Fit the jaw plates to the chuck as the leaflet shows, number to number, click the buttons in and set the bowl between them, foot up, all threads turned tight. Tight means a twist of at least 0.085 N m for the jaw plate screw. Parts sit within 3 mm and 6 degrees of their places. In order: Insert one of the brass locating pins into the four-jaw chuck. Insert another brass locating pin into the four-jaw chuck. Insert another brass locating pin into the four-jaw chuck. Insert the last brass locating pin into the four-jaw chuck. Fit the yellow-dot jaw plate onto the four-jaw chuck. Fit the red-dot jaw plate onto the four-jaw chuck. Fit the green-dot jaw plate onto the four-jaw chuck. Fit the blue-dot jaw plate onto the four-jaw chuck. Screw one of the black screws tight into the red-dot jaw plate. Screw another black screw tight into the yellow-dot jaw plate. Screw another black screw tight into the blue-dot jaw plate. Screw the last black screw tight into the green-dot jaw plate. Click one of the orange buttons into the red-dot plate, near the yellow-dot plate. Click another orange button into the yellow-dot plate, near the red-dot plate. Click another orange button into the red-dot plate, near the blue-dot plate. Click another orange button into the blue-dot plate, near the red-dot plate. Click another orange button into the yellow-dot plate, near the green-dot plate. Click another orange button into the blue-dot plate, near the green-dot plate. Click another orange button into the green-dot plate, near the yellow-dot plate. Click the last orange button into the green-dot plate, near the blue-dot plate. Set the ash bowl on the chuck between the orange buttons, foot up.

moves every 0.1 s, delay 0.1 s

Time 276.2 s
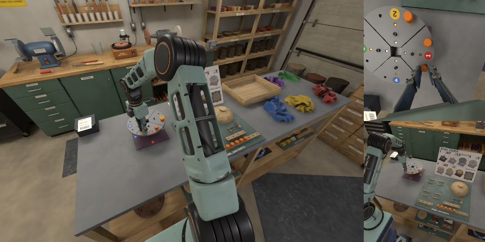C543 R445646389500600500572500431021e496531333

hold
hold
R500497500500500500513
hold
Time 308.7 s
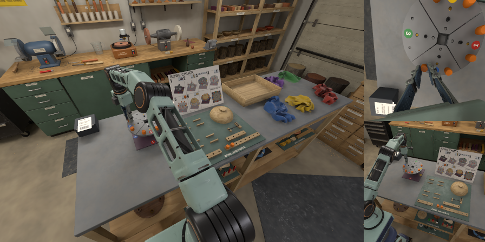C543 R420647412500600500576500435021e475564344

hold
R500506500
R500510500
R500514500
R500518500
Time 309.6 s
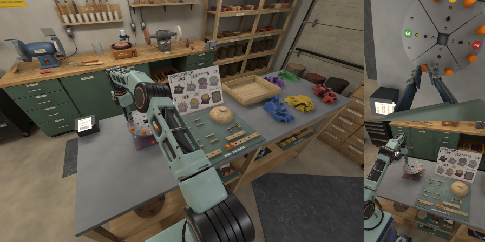C543 R420647413499600501576501435021e474564345

R500498500
hold
hold
R500498500499500500513
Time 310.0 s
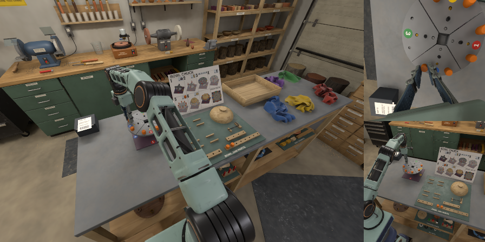C543 R420647412500600500576500435021e475563344

hold
hold
hold
hold
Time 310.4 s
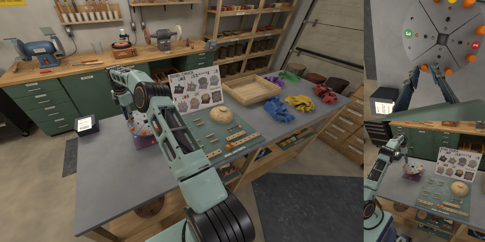C543 R420647412500600500576500435034e475563344

hold
R500490500
R503480500500499500500
R517478497501494500500
R534484493501489500500
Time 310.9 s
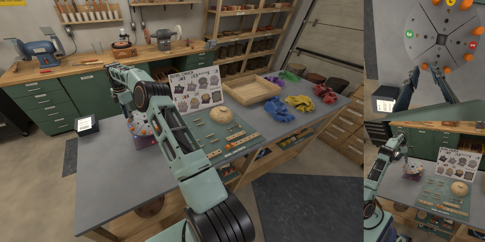C543 R421642412500600500576500435034e475562344

R550491491501484501500e549452495
R558498489501481502500e554458494
R561502488501480502500e552464491
R562503487501479501500e549470489
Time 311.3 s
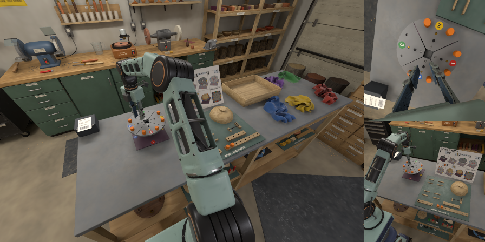C543 R440638409498600502588503453034e494543341

R561503488501480500500
R561504488501480500500
R562505488500480500500
R562506488501480501500
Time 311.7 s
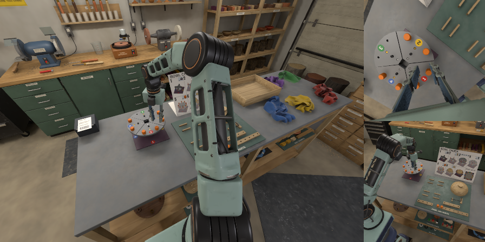C543 R466639403495600504598505482034e514530335

R561508489501480501500e542491486
R561511489501480500500e541495487
R561514489502480500500e540498487
R560515489502480500500
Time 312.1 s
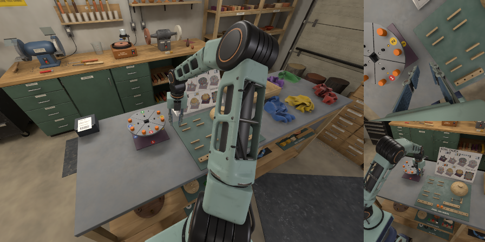C543 R493643398492600504599507512034e532526328

R560514489502480500500
R560514489502480500500
R559514489502481500500
R561515489502480500500e541512484
